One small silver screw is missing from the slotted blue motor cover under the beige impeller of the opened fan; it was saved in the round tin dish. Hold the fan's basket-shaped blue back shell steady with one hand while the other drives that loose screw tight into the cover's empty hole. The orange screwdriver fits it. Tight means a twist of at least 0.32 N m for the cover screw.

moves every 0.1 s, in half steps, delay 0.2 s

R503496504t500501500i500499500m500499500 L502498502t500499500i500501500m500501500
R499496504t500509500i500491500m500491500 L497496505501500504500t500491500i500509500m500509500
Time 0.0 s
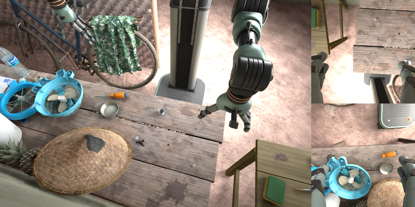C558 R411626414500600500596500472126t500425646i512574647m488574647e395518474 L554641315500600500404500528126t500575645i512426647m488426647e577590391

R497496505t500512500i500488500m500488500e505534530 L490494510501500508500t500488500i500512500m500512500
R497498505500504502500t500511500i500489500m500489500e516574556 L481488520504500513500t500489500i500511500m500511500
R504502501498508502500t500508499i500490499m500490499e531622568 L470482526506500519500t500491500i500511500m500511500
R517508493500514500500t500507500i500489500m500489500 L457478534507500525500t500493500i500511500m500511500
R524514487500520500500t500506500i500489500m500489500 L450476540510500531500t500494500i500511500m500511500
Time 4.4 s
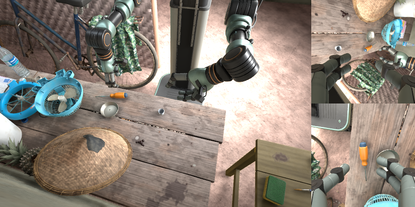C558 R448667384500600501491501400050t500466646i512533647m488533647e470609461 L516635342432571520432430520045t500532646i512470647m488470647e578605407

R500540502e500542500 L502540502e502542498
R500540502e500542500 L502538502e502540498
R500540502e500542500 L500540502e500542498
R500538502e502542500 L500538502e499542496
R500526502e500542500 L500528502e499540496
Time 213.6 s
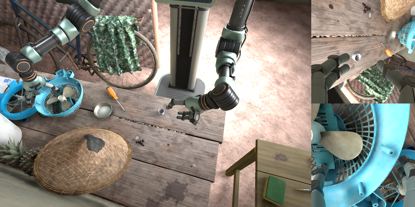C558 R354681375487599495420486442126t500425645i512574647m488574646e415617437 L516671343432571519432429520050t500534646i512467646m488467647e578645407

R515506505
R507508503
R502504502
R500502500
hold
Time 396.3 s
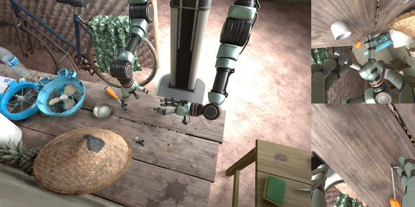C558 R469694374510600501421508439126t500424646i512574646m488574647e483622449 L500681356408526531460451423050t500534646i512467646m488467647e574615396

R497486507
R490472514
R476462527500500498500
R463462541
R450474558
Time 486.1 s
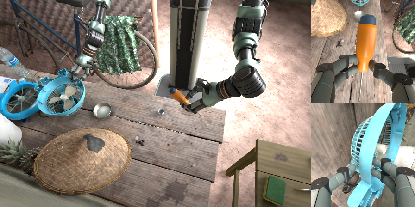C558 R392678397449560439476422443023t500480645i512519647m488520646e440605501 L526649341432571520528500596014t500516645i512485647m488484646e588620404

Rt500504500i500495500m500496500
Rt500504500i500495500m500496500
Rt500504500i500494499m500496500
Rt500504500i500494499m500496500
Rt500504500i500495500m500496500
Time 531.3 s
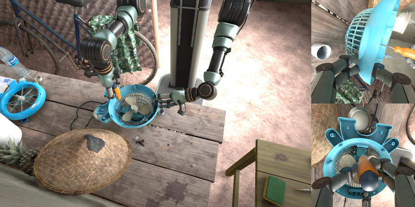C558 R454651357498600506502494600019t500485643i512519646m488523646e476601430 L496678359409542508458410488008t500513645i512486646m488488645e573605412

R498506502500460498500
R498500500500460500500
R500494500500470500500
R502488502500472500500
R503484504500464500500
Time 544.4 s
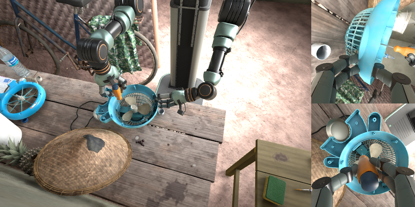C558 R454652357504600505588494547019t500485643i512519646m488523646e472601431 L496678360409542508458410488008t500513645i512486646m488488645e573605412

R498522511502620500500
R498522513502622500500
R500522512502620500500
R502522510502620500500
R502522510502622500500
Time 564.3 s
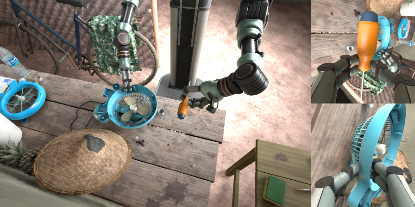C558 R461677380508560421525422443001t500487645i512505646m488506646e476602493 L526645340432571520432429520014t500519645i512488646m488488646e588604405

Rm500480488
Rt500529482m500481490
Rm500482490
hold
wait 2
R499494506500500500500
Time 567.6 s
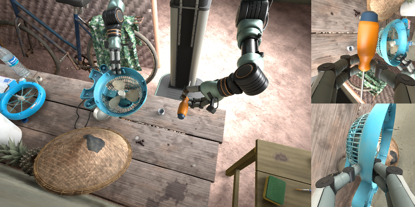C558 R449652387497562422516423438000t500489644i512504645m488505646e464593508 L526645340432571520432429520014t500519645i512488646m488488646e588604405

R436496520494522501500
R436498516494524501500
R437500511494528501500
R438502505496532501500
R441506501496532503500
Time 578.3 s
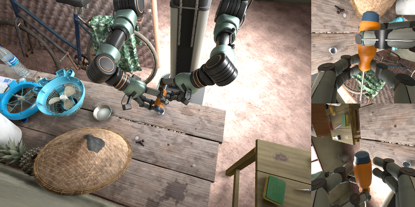C558 R501640334570570489432571520032t500475646i512524647m488523647e476595419 L506641346432571520432429520013t500519645i512489646m488489645e570604410

Rt500506500i500495500m500495500
Rt500501500i500495500m500501500
Rt500512495i500491497m500491497
Rt500525488i500482492m500481492
Rt500534481i500475488m500473488
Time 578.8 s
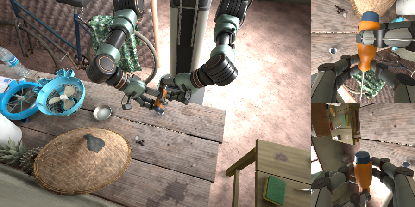C558 R501640334570570489432571520024t500479646i512519647m488520647e476595419 L506641346432571520432429520013t500519645i512489646m488489645e570604411

Rt500532483
Rt500526486i500481492m500473489 L500498502t500477489i500520491m500512495
Rt500515493i500490497m500477490
Rt500512495i500490497m500482492
R497494505t500513494i500489496m500483492
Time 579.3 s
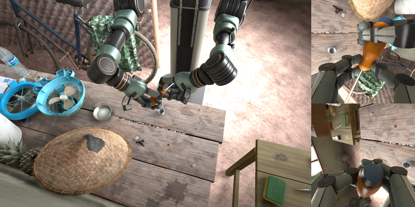C558 R501641334570570489432571520000t500498638i512503641m488506642e476595418 L506640347432570521433429521010t500519645i512491645m488492644e570604411

Rt500516491i500487494m500484493
Ri500487494 Lt500476489i500517492
Rt500506496i500496498m500493497
Rt500485504i500514503m500511502
Rt500472506i500526504m500523503
Rt500469506m500525503
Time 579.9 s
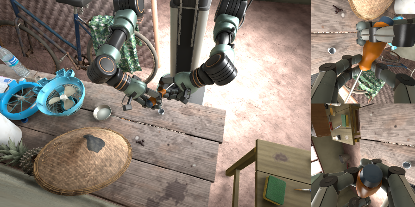C558 R501641334570570489432571520000t500497640i512505642m488508644e476595418 L506640347432570521433429522010t500519645i512491645m488492644e570604411

Ri500518502m500521501
Rt500491501i500509501m500512500 Li500520490m500511495
Rm500503500
Rm500498500
Rt500501500
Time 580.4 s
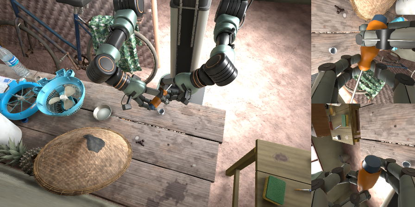C558 R501640334570570489432571520048t500467646i512530646m488535647e476595419 L506641346432571520432429520010t500518645i512490645m488493644e570604411

Rm500497500
hold
Rm500499500
Rt500503500i500497500m500497500
R498498502498504498500t500506498i500496499m500496499
R497498505495506495500t500503500i500498500m500497500
R495500505494510491500t500506498i500496499m500495499
R495500505492514487500t500499501i500500501m500500501
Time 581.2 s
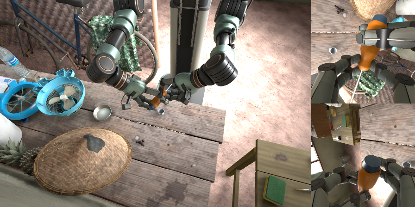C558 R500640334572568486435573520039t500472645i512528646m488528646e475596420 L506641346432571520432429520010t500518645i512490645m488493644e570604411

R493500507489518484500
R490498510487522482500 Lt500477489m500510496
R488496510487524482500
R488494510487522482500
R490494510489518484500
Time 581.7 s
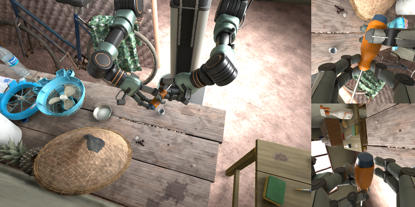C558 R498640335576555466450584523040t500471646i512528647m488528647e473602431 L506641346432571520432429520010t500518645i512489645m488493645e570604411

R493496507492516487500
R495498505494512491500
R497496505495506493500
hold
hold
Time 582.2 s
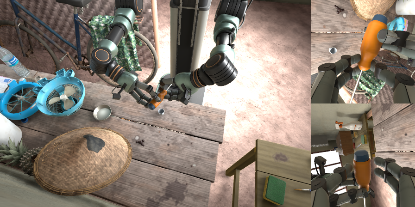C558 R496639336577545455461589522040t500471646i512528647m488528647e472604439 L506641346432571520432429520009t500518645i512489645m488493645e570604411

R500500502500502500500
hold
R503498504500500500500
Rt500505500i500495500m500495500
R500498502t500506500i500494500m500494500
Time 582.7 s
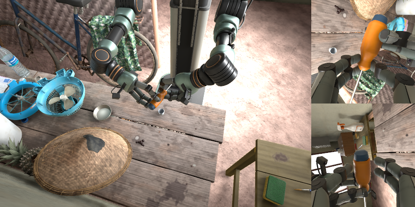C558 R496639336577545454461589522040t500471646i512528647m488528647e472605440 L506641346432571520432429520009t500518645i512489645m488493645e570604411

Rm500494500
Rt500506500i500494500m500494500
Rt500506500i500494500m500494500
Rt500501500i500494500m500494500
Rt500504499i500497499m500496499
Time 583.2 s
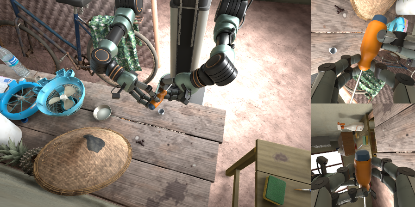C558 R496639336577545454461589522027t500478646i512521647m488521647e472605440 L506641346432571520432429520009t500518645i512489645m488493645e570604411

Rt500509496i500494497m500493497
Rt500515494i500492496m500491496
Rt500515494i500491496m500490496
Ri500490497m500489496
hold
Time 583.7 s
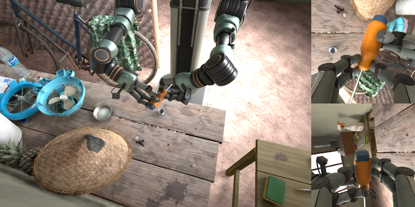C558 R496639336577545454461589522024t500479645i512520646m488520647e472605440 L506641346432571520432429520009t500517645i512489646m488493645e570604411

hold
Lt500476488m500509496
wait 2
Lt500488495i500511495m500505498
Lt500501500i500501500m500501500
Lt500502500i500499500m500499500
Lt500503500i500498500m500497500
Lt500503500i500496500m500496500
Lt500508500i500489500m500486500
Lt500515500i500480500m500474500
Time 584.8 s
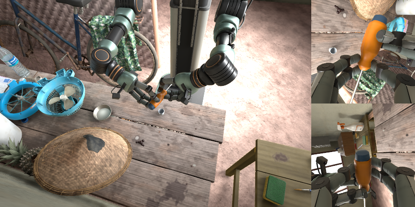C558 R496639336577545454461589522024t500479645i512520646m488520647e472605440 L506641346432571520432429520016t500521645i512486646m488490645e570604411

Lt500512500m500478501
Lt500506500i500489500m500487501
hold
hold
hold
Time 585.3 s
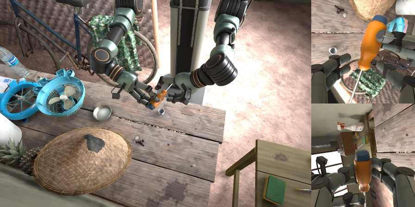C558 R496639336577545454461589522024t500479645i512520646m488520647e472605440 L506641346432571520432429520049t500534645i512468646m488467646e570604411

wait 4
L504494501
L512486500
L524476496
L535466492
R499498504498496502500 L548462487
R494500509497490507500 L560464485
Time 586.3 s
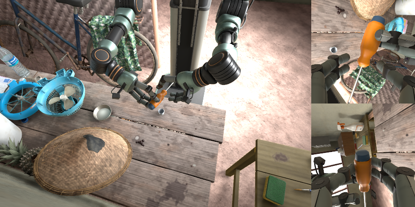C558 R496639336577545454461589522024t500479645i512520646m488520647e472605440 L510636345432571520432429520049t500534645i512468646m488467646e573604409

R485502517494482511500 L568468482
R478504524491474516500 L570470481
R469506530488466523500 L568472482
R464508537487458527500 L558478485
R459510542485454529500 L547482488
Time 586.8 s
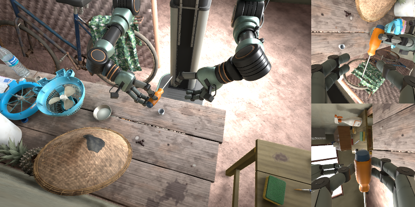C558 R492640340579550463450586511024t500479645i512520646m488520647e468604438 L526629341432571520432430520049t500534645i512468646m488467646e589604403

R459510542483452531500 L531486492
R459512544483450531500 L518492497
R459510542483450531500
R459510544483452531500
R461510544485452531500
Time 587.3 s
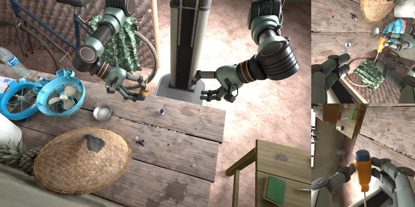C558 R480645352571570490431566469024t500479645i512520646m488520647e462602435 L535626338432571520432429520049t500534645i512468646m488467646e597602401

R461510544485452531500
R461510544483450531500
R462512546483452531500
R462510546485452531500
R463510543485452531500
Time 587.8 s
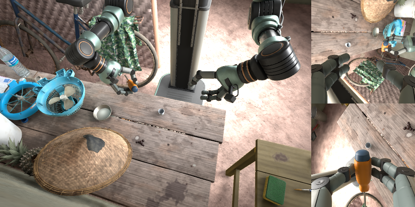C558 R470648363552586504437541435024t500479645i512520646m488520647e463603438 L535626338432571520432429520049t500534645i512468646m488467646e596602401

R461510544483450531500
R463514545485452531500
R464516547485452531500
R463526545485452529500
R463540543485456527500
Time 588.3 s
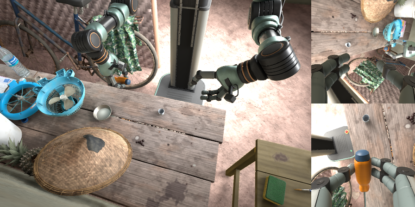C558 R459652374523597507463516408024t500479645i512520646m488520647e469606447 L535626338432571520432429520049t500534645i512468646m488467646e596602401

R468558536488464523500
R476576525491476518500
R482590515496486511500 L500498502
R491590508
R492584503
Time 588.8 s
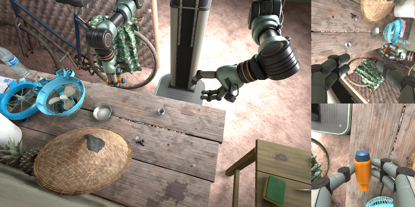C558 R450670383501600501493501400024t500479645i512520646m488520647e473608459 L535626338432571520432429520049t500534645i512468646m488467646e596602401

R494576503498500500500
R495562505
R499542504
R498522502
R500506500
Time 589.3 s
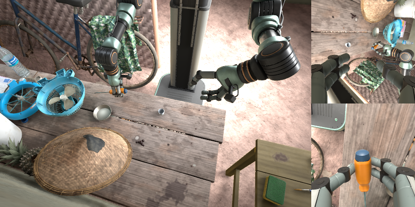C558 R449688384500600500494500400024t500479645i512520646m488520647e471608457 L535626338432571520432429520049t500534645i512468646m488467646e596602401

hold
R500498502
hold
R501504504
R501512504501498504500
R500518502
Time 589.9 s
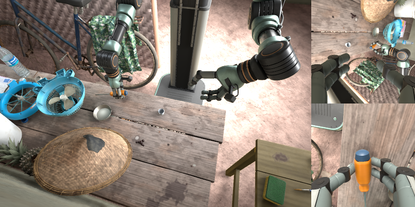C558 R449690384500600500494500400024t500479645i512520646m488520647e471608457 L535626338432571520432429520049t500534645i512468646m488467646e596602401

R500520502499498504500
R500518502
R500514502
R500508502
hold
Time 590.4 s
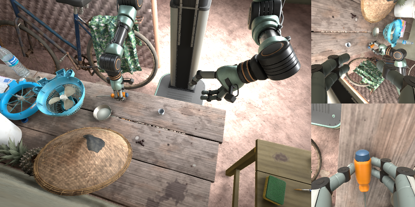C558 R449695384498600500495500400024t500479645i512520646m488520647e471607455 L535626338432571520432429520049t500534645i512468646m488467646e596602401

hold
hold
Rt500507498i500495498m500494498
Rt500501500i500499500m500499500
Rt500498500i500502500m500501500
Rt500497500i500503500m500503500
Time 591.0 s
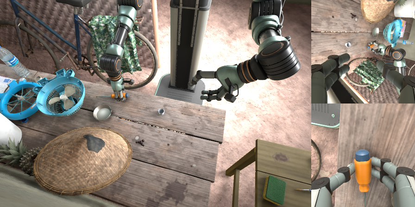C558 R449696384498600500495500400025t500479645i512521646m488520647e471607455 L535626338432571520432429520049t500534645i512468646m488467646e596602401

Rt500497500i500504500m500504500
Rt500492500i500508500m500509500
Ri500508500
Rt500494500
Ri500503500
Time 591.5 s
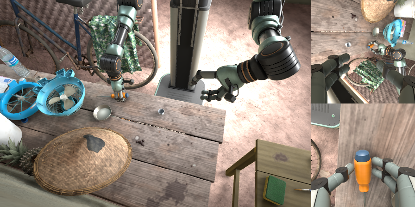C558 R449696384498600500495500400041t500471646i512528647m488528647e471608455 L535626338432571520432429520049t500534645i512468646m488467646e596602401

hold
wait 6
R500492502
R500482502
R500468502
R500454500
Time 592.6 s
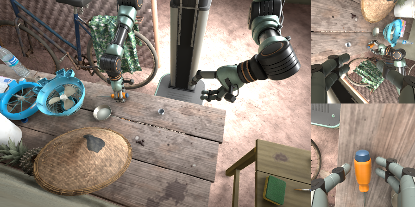C558 R449694384498600500495500400046t500468646i512531647m488531647e472608456 L535626338432571520432429520049t500534645i512468646m488467646e596602401

R500440500
R500428502
R500424502
R500422500
R500430502
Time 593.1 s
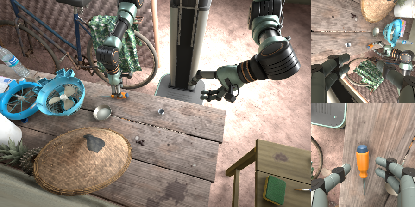C558 R449678384498600500495500400046t500468646i512531647m488531647e473608460 L535626338432571520432429520049t500534645i512468646m488467646e596602401

R498440502
R498454502
R500468500
R500482502
R500492502
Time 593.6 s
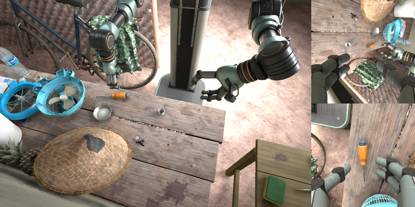C558 R449664384498600500495500400046t500468646i512531647m488531647e473608461 L535626338432571520432429520049t500534645i512468646m488467646e596602401

R500496502
hold
hold
hold
hold
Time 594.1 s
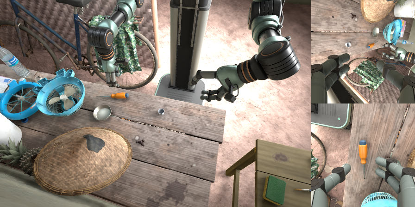C558 R449663384498600500495500400046t500468646i512531647m488531647e473608460 L535626338432571520432429520049t500534645i512468646m488467646e596602401

hold
hold
hold
hold
hold
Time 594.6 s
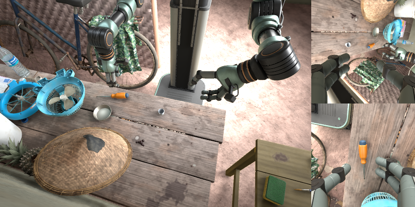C558 R449663384498600500495500400046t500468646i512531647m488531647e473608460 L535626338432571520432429520049t500534645i512468646m488467646e596602401

done
